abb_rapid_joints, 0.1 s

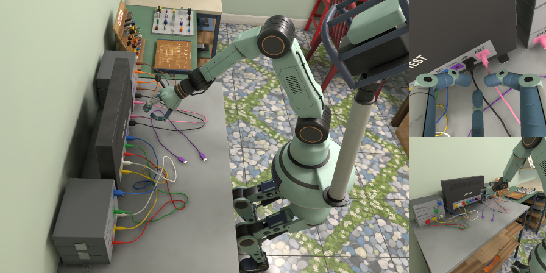R joints 21 18 116 116 28 20, 573 -129 115, 78 11 -62, -50 -51 -71, 23, tips 0 -19 133, 17 10 133, -17 10 133. Torso joints 171. Base. Camera 481 931 1123, -9 -68 -73, -100 4 9
MoveAbsJ [21.4,17.9,115.8,116.0,28.0,19.7], vmax, fine, tool0;
g_MoveTo 22.7;
Set_thumb [0.0,-19.2,132.7];
Set_index [16.8,10.0,132.6];
Set_middle [-16.6,9.7,132.8];
Set_torso [170.9];
Set_base [0.0,0.0,0.0];

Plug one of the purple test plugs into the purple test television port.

MoveAbsJ [22.5,17.7,116.2,111.1,30.9,14.9], vmax, fine, tool0;
Set_thumb [0.0,-18.9,133.0];
Set_index [17.2,10.3,132.6];
Set_middle [-16.8,9.7,133.0];
Set_base [0.1,0.0,0.0];
